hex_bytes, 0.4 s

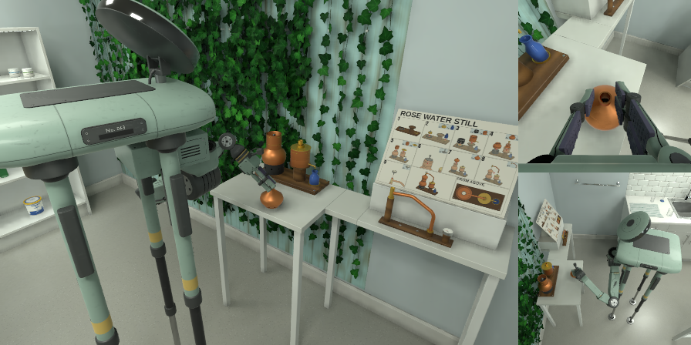R 35 623 1180, 69 69 -19, -26 0 -97, 34. Base. Camera 724, -1 44 90, 100 2 0

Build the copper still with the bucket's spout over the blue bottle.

800800800800800800E50800800800
